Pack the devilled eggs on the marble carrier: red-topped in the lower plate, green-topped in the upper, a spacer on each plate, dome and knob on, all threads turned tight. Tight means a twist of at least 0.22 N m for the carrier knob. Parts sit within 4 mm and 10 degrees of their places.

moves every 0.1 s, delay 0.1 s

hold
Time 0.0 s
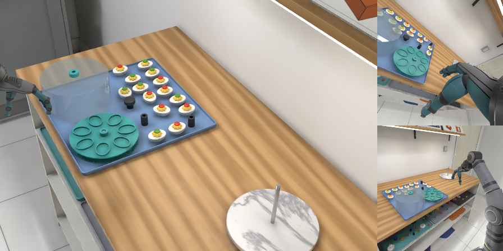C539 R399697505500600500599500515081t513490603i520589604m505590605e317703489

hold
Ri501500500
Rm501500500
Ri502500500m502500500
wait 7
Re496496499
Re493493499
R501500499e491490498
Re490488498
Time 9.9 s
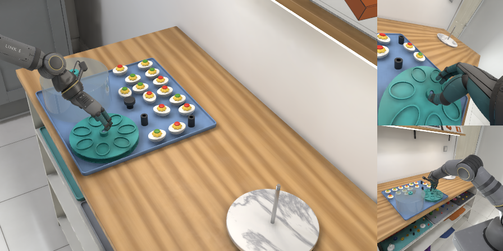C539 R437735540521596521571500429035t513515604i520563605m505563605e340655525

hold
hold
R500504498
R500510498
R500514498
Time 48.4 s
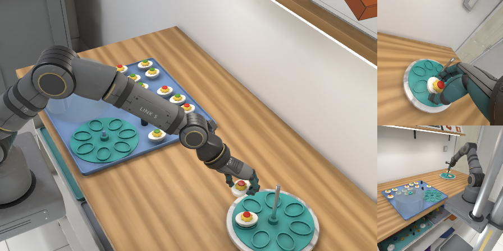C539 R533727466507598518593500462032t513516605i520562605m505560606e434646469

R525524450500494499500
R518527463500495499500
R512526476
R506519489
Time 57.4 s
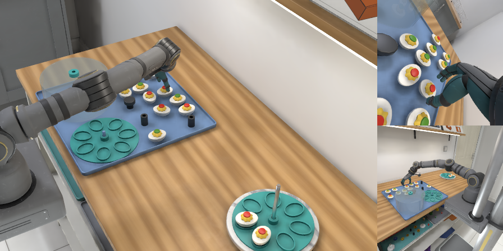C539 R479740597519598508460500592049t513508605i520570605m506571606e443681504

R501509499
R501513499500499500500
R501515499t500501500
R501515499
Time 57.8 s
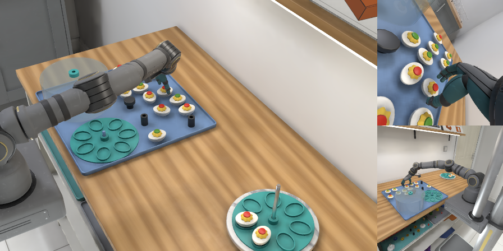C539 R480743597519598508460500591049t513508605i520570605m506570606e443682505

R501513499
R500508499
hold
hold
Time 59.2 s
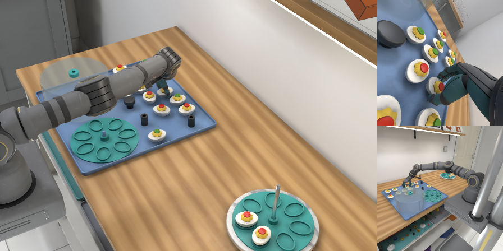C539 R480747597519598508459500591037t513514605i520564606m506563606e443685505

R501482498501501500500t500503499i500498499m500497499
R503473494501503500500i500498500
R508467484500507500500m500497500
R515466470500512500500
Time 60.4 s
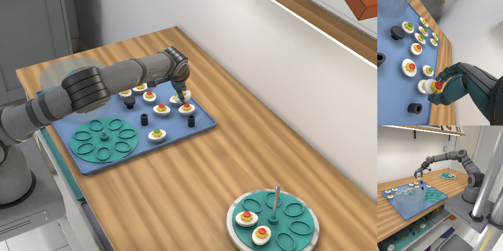C539 R496728564521598501497500600033t513515605i520561606m506560606e444661477

R529496439500517500500t500502500
R530497440500517500500
R530498439500516500500
R530499440500516500500
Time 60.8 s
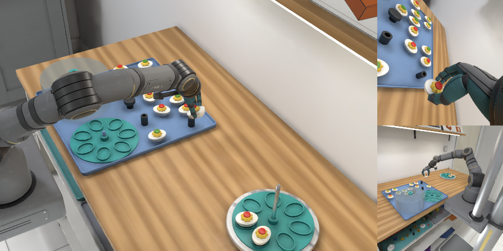C539 R506727543521598497517500599033t513515605i520561606m506560606e442656466

R530501440500517500500
R529502440499517500500
R529503439499517500500
R530503439499517500500
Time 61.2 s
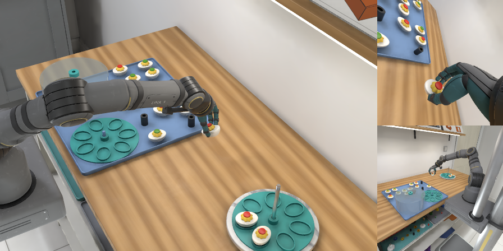C539 R516727523519598493536500593033t513515605i520561606m506560606e439655458

R530505440500517500500
R530506440500517500500
R530508440500518500500
R529510440500518500500
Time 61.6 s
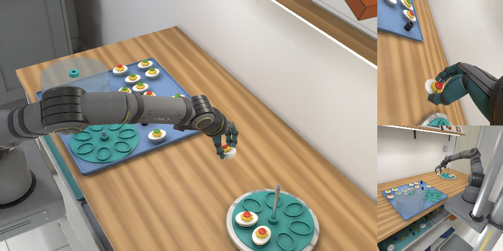C539 R526728502517598489554500584033t513515605i520561606m506560606e439657453

R528513443500518500500
R526516446499518500500
R522518455499517499500
R517520467499514499500
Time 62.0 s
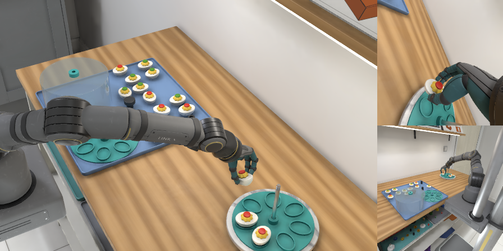C539 R536733482514598486570500571033t513515605i520561606m506560606e441661451

R511517480500509499500
R505510491500505500500
hold
hold
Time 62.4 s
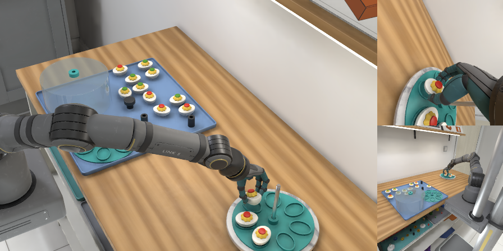C539 R540739473513598484579500561033t513515605i520561606m506560606e443665451

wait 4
R500500501
hold
hold
R501500500505499502500
R502499499511498504500
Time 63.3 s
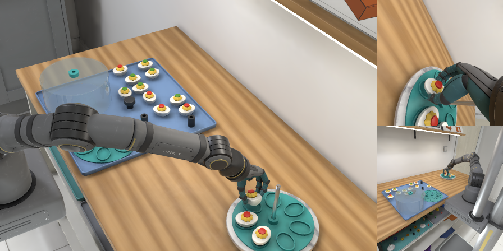C539 R540739473512598484579500561033t513515605i520561606m506560606e443665451

R502499497516497506500
R502499497517497506500
R502499497518496507500
R502499497518496507500
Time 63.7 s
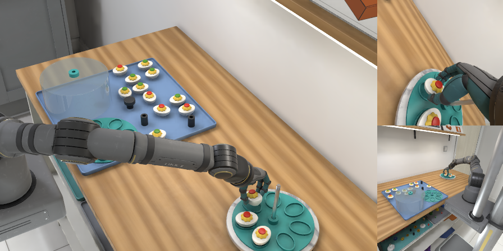C539 R541739473507600499578496563033t513515605i520561606m506560606e444672447

R502499497517496507500
R502500497515496506500
R501500498511497504500
hold
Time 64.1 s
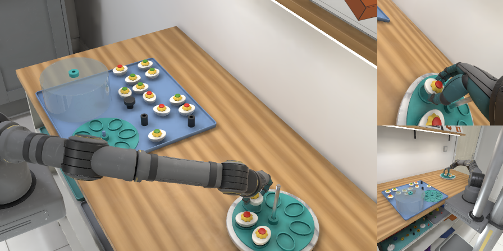C539 R541738473498598518575489565033t513515605i520561606m506560606e447684448

hold
hold
hold
hold
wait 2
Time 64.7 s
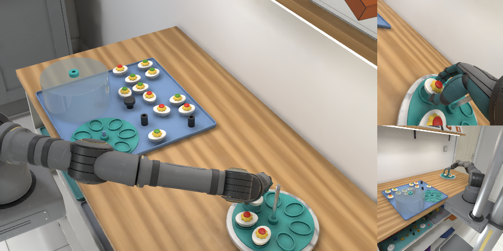C539 R541739473496597524575487565033t513515605i520561606m506560606e448688450

hold
R500503501500501501500
R499506500501502502500
R499509500501503502500
R500510500
R500509500
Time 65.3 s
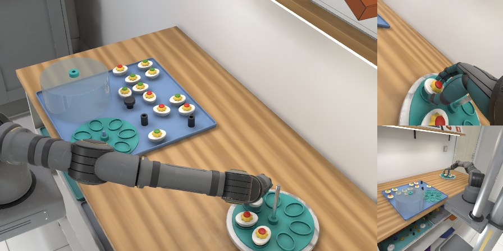C539 R541740473495597524576488564033t513515605i520561606m506560606e448688450

R500508500
R500505500
hold
hold
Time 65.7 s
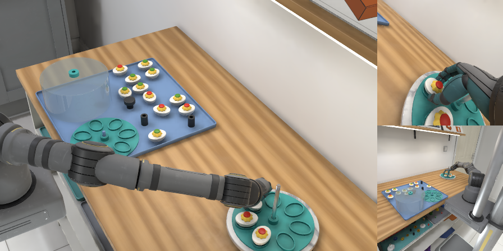C539 R541743473495597525577488563033t513515605i520561606m506560606e448690450

hold
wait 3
R500498500
R500496500
R500496500
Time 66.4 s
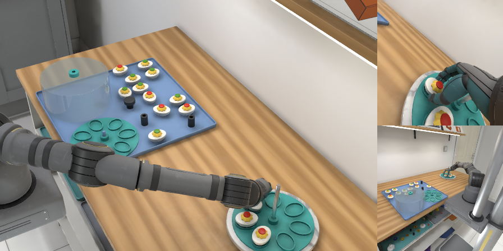C539 R541743473495597525577488563033t513515605i520561606m506560606e448690450

R501497500
hold
R501501500
R500502500
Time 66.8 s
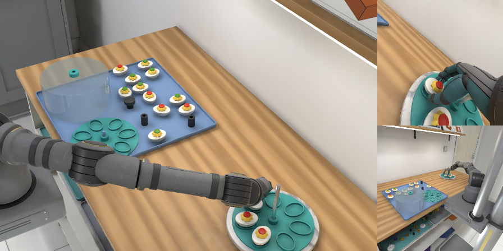C539 R541742473495597525577488563033t513515605i520561606m506560606e449690451

R500503500
R500503500
hold
hold
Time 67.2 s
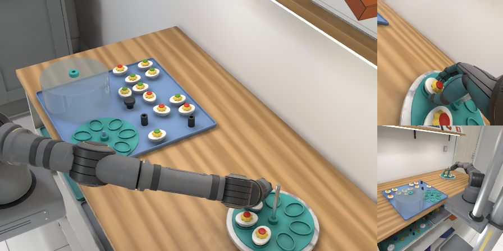C539 R542743473495597525577488563033t513515605i520561606m506560606e449690451

hold
hold
R500498500
R500496500
R500495500
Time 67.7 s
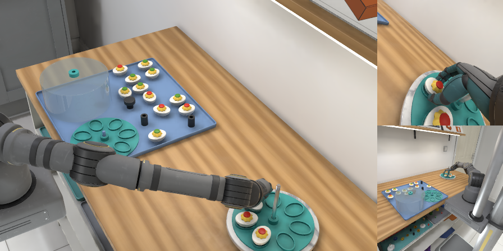C539 R542743473495597525577488563033t513515605i520561606m506560606e449691451

R500496499
R501498499
R501500500
R500503500
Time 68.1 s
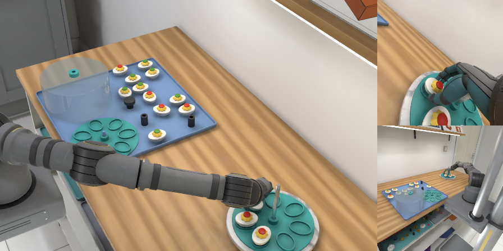C539 R542742472495597525577488563033t513515605i520561606m506560606e449690451

R500504500
hold
hold
hold
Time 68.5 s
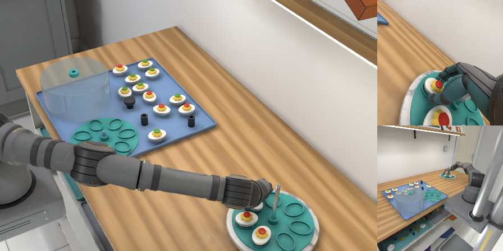C539 R542743472495597525577488563033t513515605i520561606m506560606e449691452

hold
Rt500501500m500499500
Rt499498500i500503500m500503500
Rt499495500i500507500m500508500
Rt500495500i500508500m500509500
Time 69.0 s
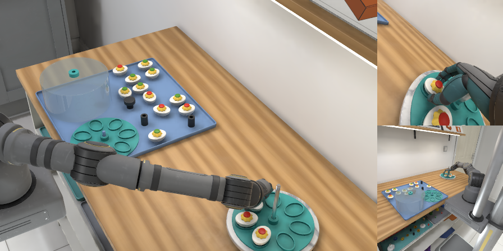C539 R542743472495597525577488563037t513513605i520563606m506562606e449691452

Rt500496500
R500499500
R500494500
R500487501
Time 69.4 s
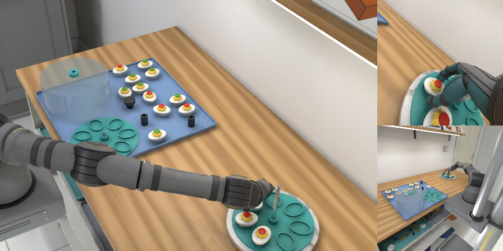C539 R542743472495597525577488563048t513509605i520570606m506570606e449691452

R498477502
R496469506
R488467519500499500500e488464480
R479469533499499501500e483457478
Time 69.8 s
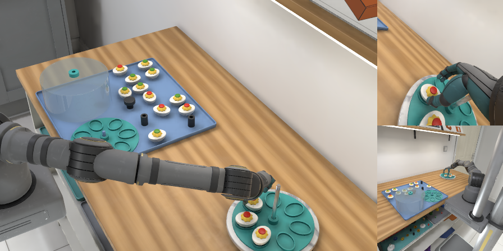C539 R541736473495597524577488563049t513509605i520570606m506570606e448686450

R470474545499498501500e481454481
R465480552499498501500
R462486556
R462490557499498502500
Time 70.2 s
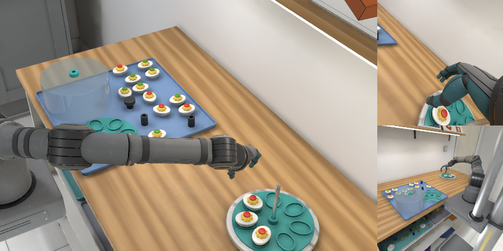C539 R532727488494597523576489564049t513509605i520570606m506570606e442671444

R462493557
R462495558
R462496558500499501500
R462496558499498501500
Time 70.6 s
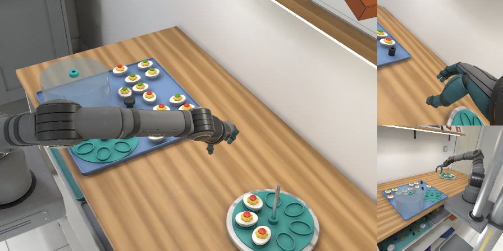C539 R519725508493597522575491565049t513509605i520570606m506570606e437659446

R462497558
R462498557
R462499557500499501500
R462500557499499502500
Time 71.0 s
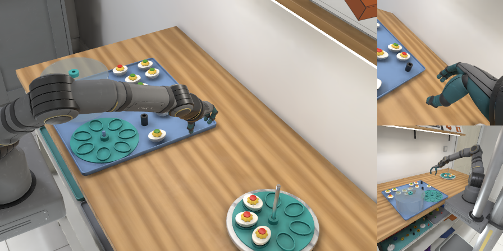C539 R506724527492597521574492567049t513509605i520570606m506570606e434650455

R463501557499498502500
R463501557
R463501557
R463501558500499500500
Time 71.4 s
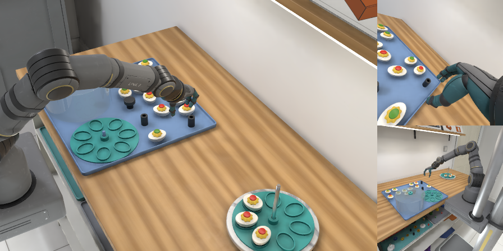C539 R493724547490597520573494568049t513509605i520570606m506570606e432644467

R463502558499499500500
R463503557499499501500
R463503557499499501500
R462504557
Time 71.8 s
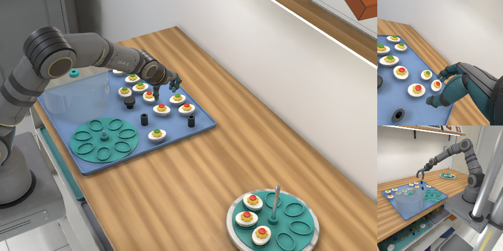C539 R480725566489598519572495569049t513509605i520570606m506570606e428641483

R462505557499498500500
R462506557
R463506557499498500500
R463506557
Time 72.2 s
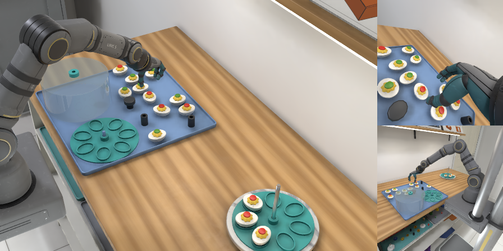C539 R467727586488598517571497570049t513509605i520570606m506570606e421642499

R462508556499499501500
R462509556
R463511556500499501500
R464512555500498500500
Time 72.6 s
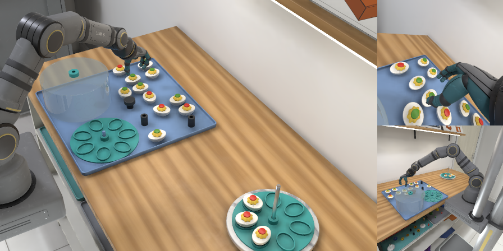C539 R454730605486598516571499571049t513509605i520570606m506570606e415648513

R465514553499498500500
R468516548
R475519537500499500500
R483519525
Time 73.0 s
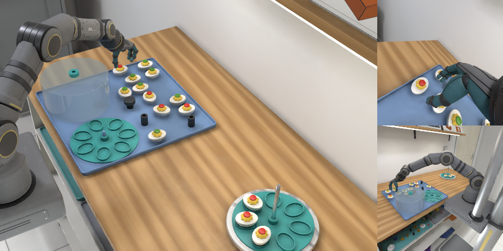C539 R443735623485598514569500572049t513509605i520570606m506570606e409660526

R491513513
R496507506
hold
hold
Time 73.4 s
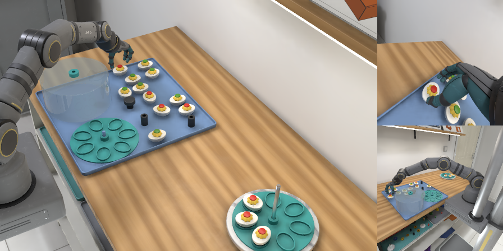C539 R439740628485598514569500573049t513509605i520570606m506570606e407667530

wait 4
R502498498
hold
hold
hold
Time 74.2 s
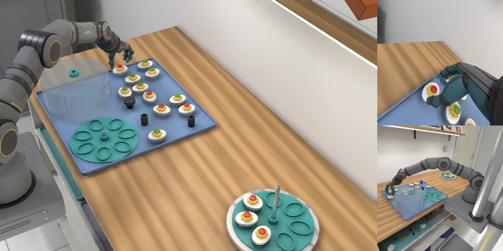C539 R440740628485598515569499572049t513509605i520570606m506570606e407667530

hold
R500503499499500501500t500495500i500505500m500505500
R500506500499501501500t500493500i500507500m500506500
R500508500
R500508500
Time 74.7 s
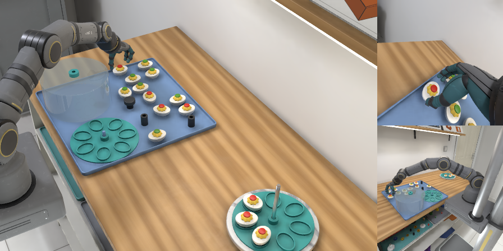C539 R440741628485598514569500572056t513505605i520574606m506574606e407668530

R500508499
R501508499
R501508499
R501509499
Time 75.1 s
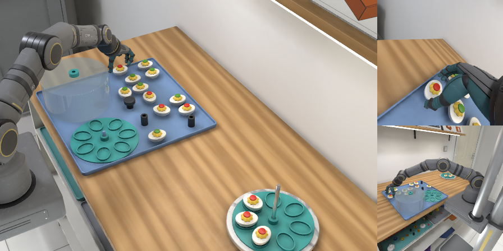C539 R439744628485598514570501572062t513502605i520577606m506576606e407670531

R500509499
R500508499
R501505499
hold
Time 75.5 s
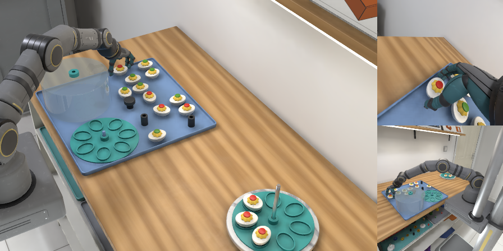C539 R439747628485598514570501572062t513502605i520577606m506576606e407671532

hold
hold
Rt500501500i500499500m500497500
Rt500507500i500493500m500495500
Rt500509500i500491500
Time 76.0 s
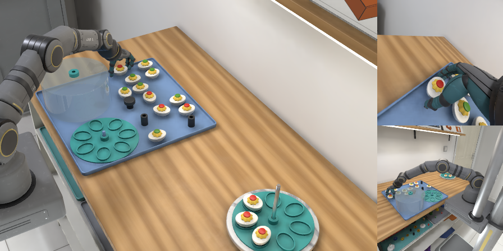C539 R440748628485598514570501572060t513502605i520576606m506574606e407672532

Rt500503500i500497500m500495500
Rt500503500i500496500m500495500
Rt500503500
hold
